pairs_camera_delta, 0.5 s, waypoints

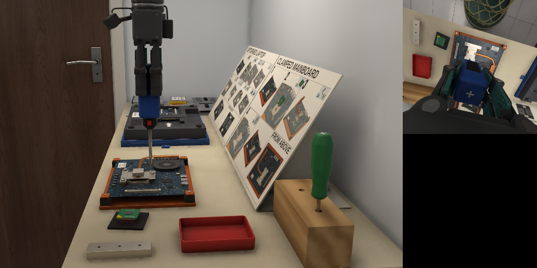R -106 -101 881, -1 97 26, -6 -26 96, 42. Base. Camera 365, 0 -97 -26

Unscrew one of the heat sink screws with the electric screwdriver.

position x=-46 y=-14 z=+17 grip=-6 | base forward=+0 left=+0 turn_left=+0.0
